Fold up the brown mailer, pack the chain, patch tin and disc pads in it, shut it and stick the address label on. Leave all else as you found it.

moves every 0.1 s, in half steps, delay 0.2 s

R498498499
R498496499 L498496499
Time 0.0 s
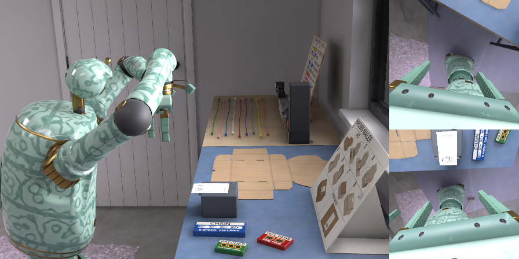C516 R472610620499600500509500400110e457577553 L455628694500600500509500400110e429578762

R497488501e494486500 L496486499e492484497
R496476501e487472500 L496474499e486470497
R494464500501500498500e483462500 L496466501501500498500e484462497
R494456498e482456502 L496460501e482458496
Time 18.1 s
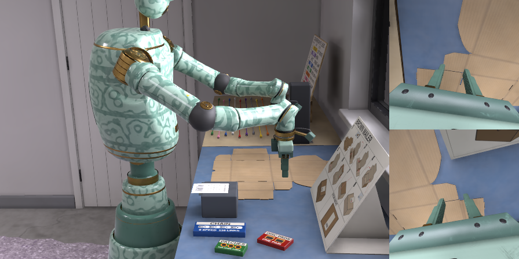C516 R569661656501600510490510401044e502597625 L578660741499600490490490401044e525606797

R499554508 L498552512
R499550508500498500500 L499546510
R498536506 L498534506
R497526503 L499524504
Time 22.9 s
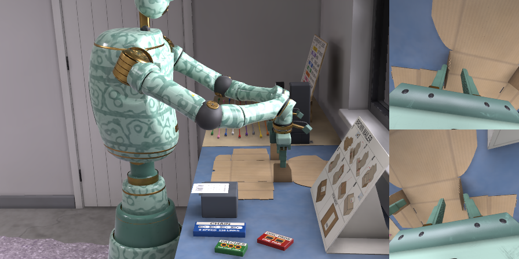C516 R570656676502599516495516401044e506598633 L577664726500600494491494401035e526605782

R467498527496442492510 L514506520509500499500
R464512530498440493500 L509504511
R464514530498440493510
R464514532498440493500
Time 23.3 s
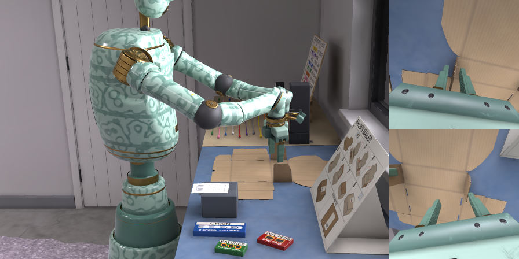C516 R564654681502599513536512407066e505598631 L580665730500600500491500400025e527604780

R464514532499440491510
R462518531500440494500
R462522529499440496510
R462522529500440494500
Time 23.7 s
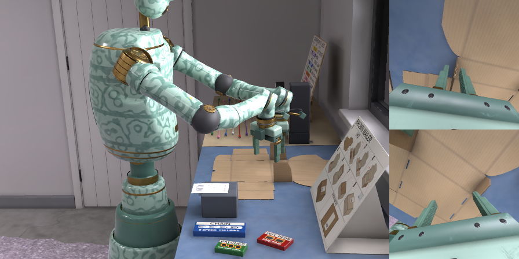C516 R556657688502599513574507433086e503602631 L580665730500600500491500400025e527604780

R462528531501442492500
R457546532500444494500
R458562530498448493500
R469558521499464496500
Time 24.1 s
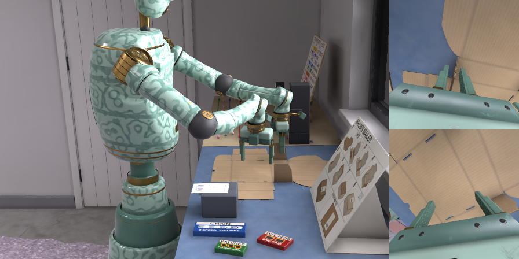C516 R548664695501599513596503472096e500607633 L580665730500600500491500400025e527604781

R483544511499480497500
R492532504501492498500
R497524501
R498520499
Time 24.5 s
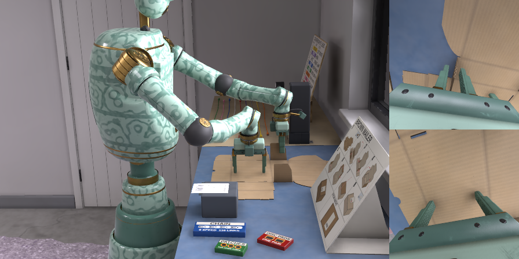C516 R543674698501599513600500490096e497612635 L580665730500600500491500400025e527604781

hold
hold
hold
hold
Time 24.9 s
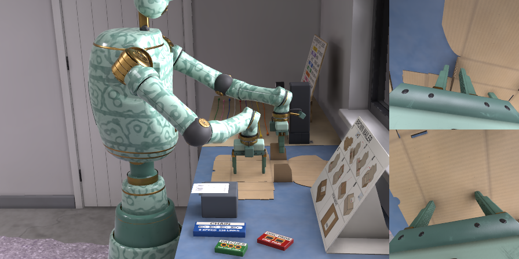C516 R543674698501599514600501490096e497612635 L579665730500600500491500400025e527604780

R498520499
L504500499
L504502499
hold
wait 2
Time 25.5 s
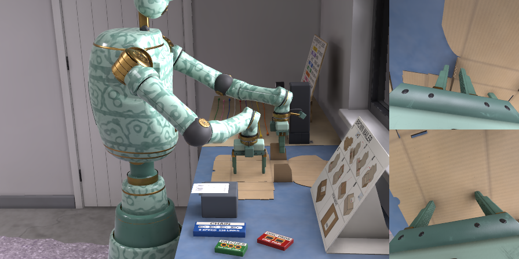C516 R543674698501599514600501490096e497612635 L580665730500600500491500400025e527604780

L504500495
L503500492500498500495
hold
L501500498500500500495
hold
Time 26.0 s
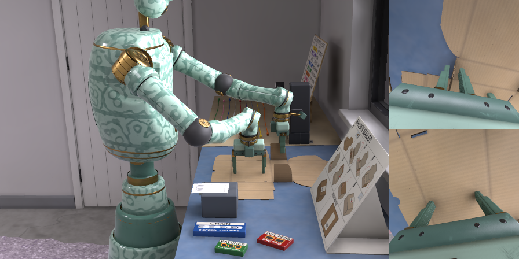C516 R543674698501599514600501490096e497612635 L580665729500600500492500400020e527604779

L501500498500500500495
hold
L502502501500500500497
hold
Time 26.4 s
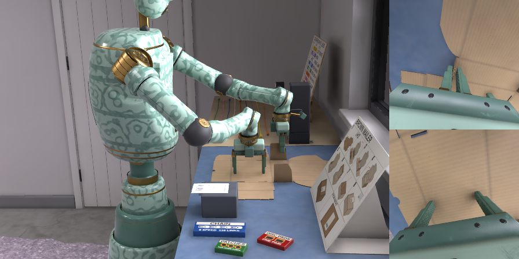C516 R543674698501599514600501490096e497612635 L580665729501600500491500400010e527604779

L502500501500500500497
hold
L502500501
hold
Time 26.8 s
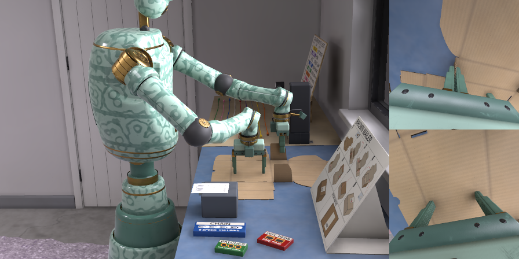C516 R543674698501599514600501491096e497612635 L580665729501600500491500400002e527604779

hold
L489490501501500498505
L474482502500500494500
L463478502499500496500
L459482503499500497500
L458486498499502497500
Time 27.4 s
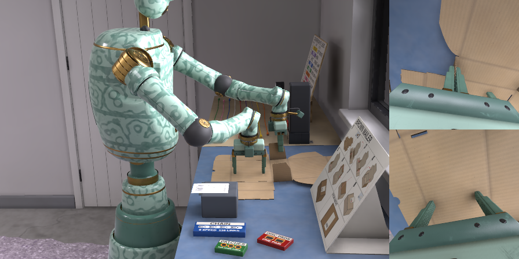C516 R543674698501599514600501491096e497612635 L577663729506600500492500400003e526607786

L456490498499502497500
L454498497498502499500
L452504498498504499500
L452512498498504499500
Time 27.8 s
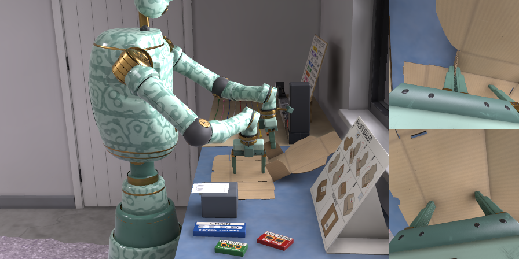C516 R543674698500599514600501492096e497612635 L570660730512599500493501400002e523610793

L454520497498504499500
L456526498500504500500
L459532496501502498500
L461538497501502498500
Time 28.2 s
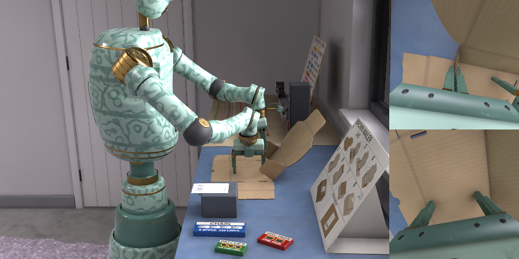C516 R543674698501599514600501492096e497612635 L562661731518598499493500400003e520613798

L465540496498504499500
L480528497
hold
L496512494501504504500
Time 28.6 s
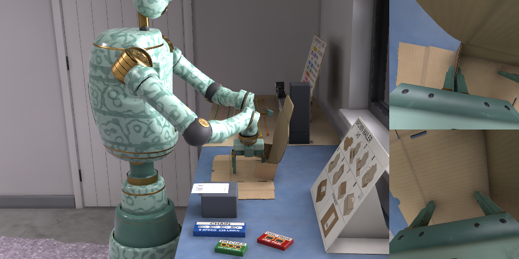C516 R543674698501599514600501492096e497613635 L555666732523597498493500400003e516617800

hold
hold
L498512495501502503490
L497514497
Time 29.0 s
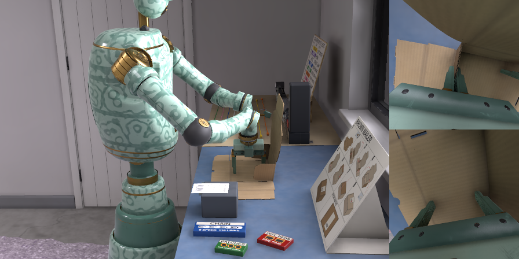C516 R543674698501599514600501492096e497612635 L555667732523597498493500400003e516617800

L497520497500502500500
R500516494499504497491 L494528498500502500500
R494500485496504494500 L494534500500502500500
R489480475492502487479 L496538501501502503500
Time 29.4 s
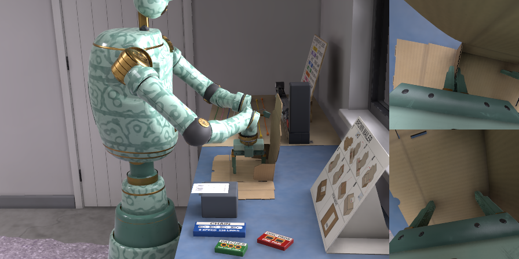C516 R543674698501599514600500492096e497612635 L555667732526597498494500400002e515618801

R483456477488500473500 L497530501501502504500
R477446486486500461483 L497526503498500506500
R475456498485502451500 L497526503496500505500
R475468506487504445483 L499526504494500504500
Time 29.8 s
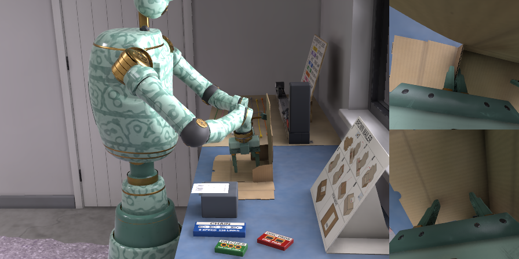C516 R539668694516599507599485492056e493611628 L554669731528596497493499400002e514619802

R478472509488504447500 L506526502
R480474510489504452500 L519526500496500505500
R487480508492502463500 L540526499494500504500
R494488504495502477500 L555524500494500504500
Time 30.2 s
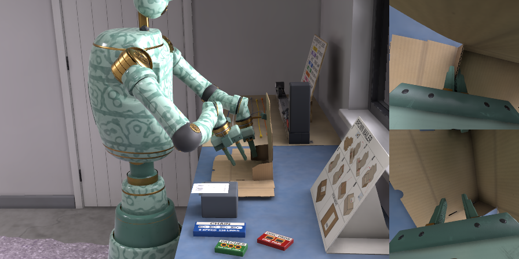C516 R533660695552585498585448493037e486616627 L554669731528596494493496400002e514619803

R499496502498502489500 L559524501494500504500
R504500501499500497497 L561524500494500504500
R504502501 L557524501494500504500
L550524502
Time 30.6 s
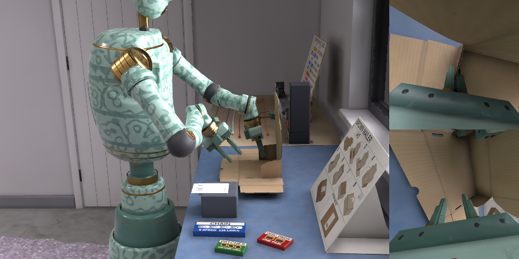C516 R531657696564576495576435494036e484619628 L565669731527596490492491401002e517616800

L535524502497498503500
L525524502
hold
hold
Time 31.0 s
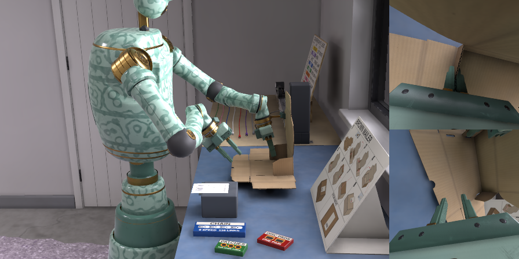C516 R531658696564577495576436494034e485619628 L574669730526596487493488401002e519614798

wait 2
R504502499
R506504500
R506504500
hold
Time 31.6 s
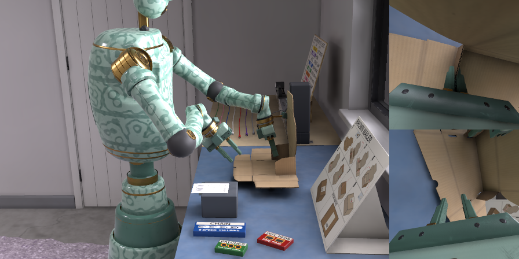C516 R532658696564577495576436494034e485618628 L574669730526595487493488401002e519614798

hold
R499514502499502497500
R495530502500502494500
R488544504499502491500
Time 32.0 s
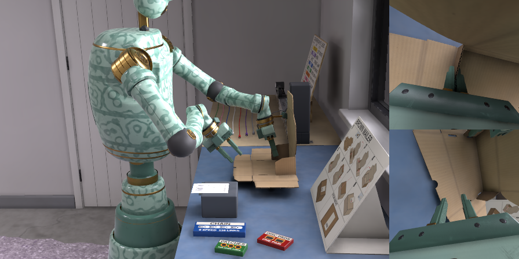C516 R532659696565576494576435494034e484619628 L574669730526595487493488401002e519614798

R484552505499502489500 L503526503
R485544506499502491500
R495528502499500496500
R515514501501500498500
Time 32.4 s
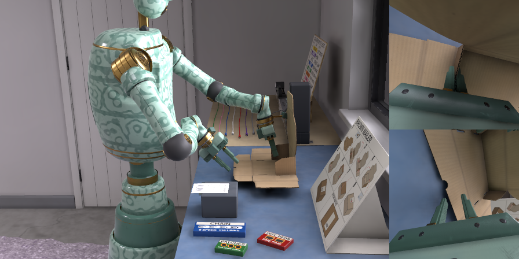C516 R528668697570571493571430493034e480623630 L574669730526596487493488401002e519614798

R531502496e519490500
R530490498e522488499
R526480498
R524470498499500502500
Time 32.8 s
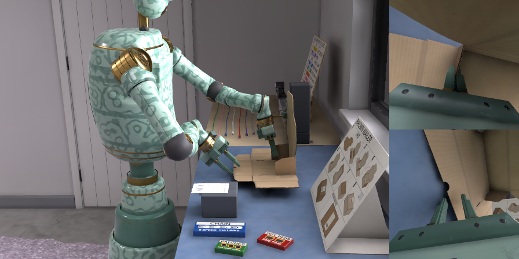C516 R532669697571570493570429493034e483621630 L574669730526596487493488401002e519615798

R527462496501500504500
R535464497502500507500 L501526504506502502500
R546470497501500511500 L499526504512502502500
R556470498502500513500 L495528502515504501500
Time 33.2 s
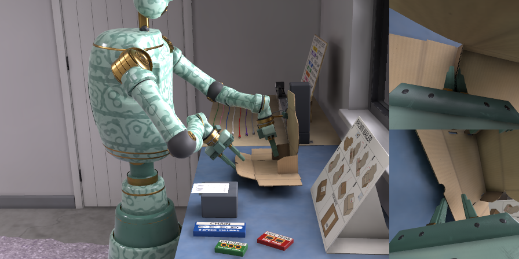C516 R536663696567574493573432494036e486619629 L576669730526596487494488401002e519614797

R558478499504502518500 L491528501512506502500
R556490498504502520500e538468507 L493526502509504503500
R554496495504500520500 L493524502509504503500
R555502494502500518500
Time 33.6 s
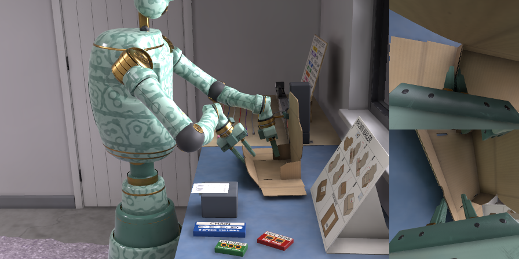C516 R547659696556582494582443493034e493613631 L576670730528596496495498400002e521614793

R553510495501502515500
R548516495502502513500
R542524493502500511500
R534528495501500511500
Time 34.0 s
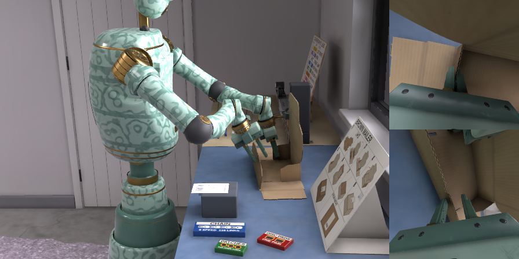C516 R557661695545589495589454491034e499609634 L576670730528596498495499400002e521613792

R527528496499500508500
R518526498500500506500
R512524496500500506500
R510524497
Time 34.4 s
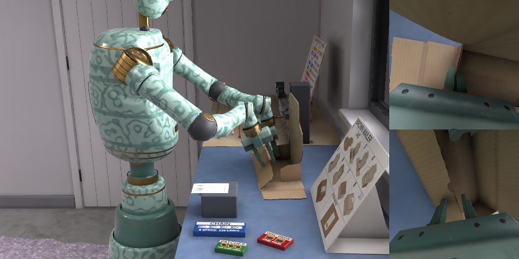C516 R562665694539592496592461491034e501608637 L576670730528596498495499400002e521613792

hold
hold
hold
hold
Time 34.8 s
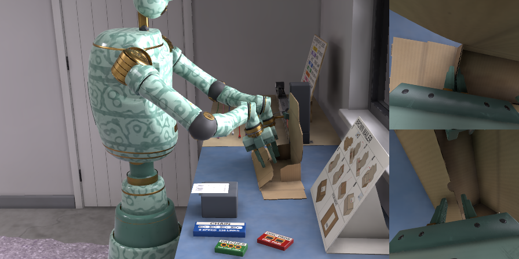C516 R562665694537593497592463491034e502608637 L576670730528596498495499400002e521613792

hold
hold
hold
hold
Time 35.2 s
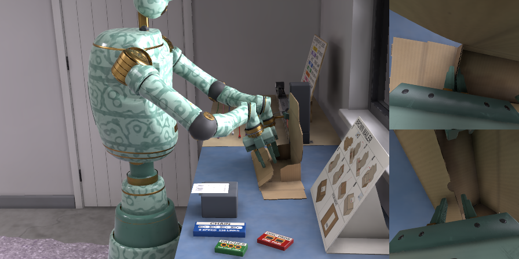C516 R563666694537593497592463491034e502608637 L576670730528596498495499400002e521613792

hold
hold
hold
hold
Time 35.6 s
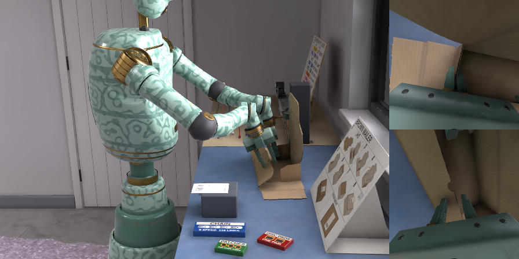C516 R563666694537593497592462491033e502608637 L576670730528596498495499400002e521613792

hold
hold
hold
hold
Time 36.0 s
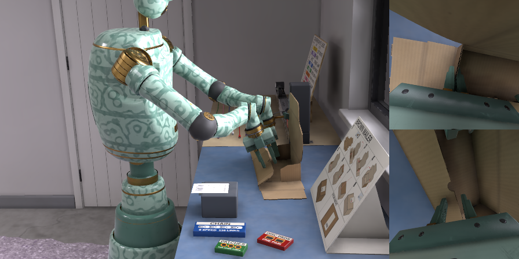C516 R563666694537593497592462491033e502608637 L576670730528596498495499400002e521613792

hold
hold
hold
hold
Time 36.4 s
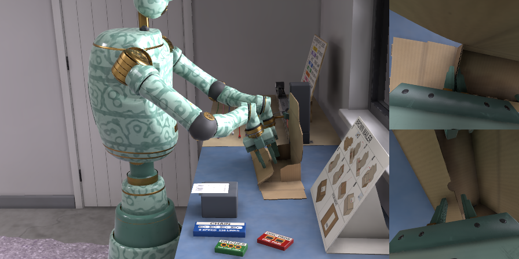C516 R563666694538593496592462491033e501608637 L576670730528596498494499400002e521613792

hold
hold
hold
hold
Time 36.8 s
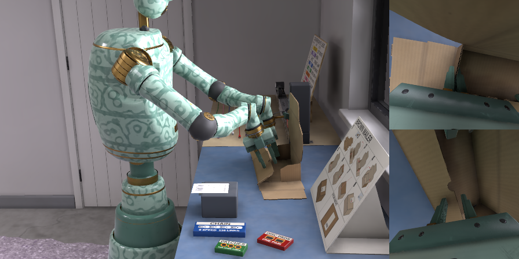C516 R563666694538593496592462491033e502608637 L576670730528596498494499400002e521613792

R494494494499496504500
R480472491500490506500
R458462492499492515500
R440464496500498525504
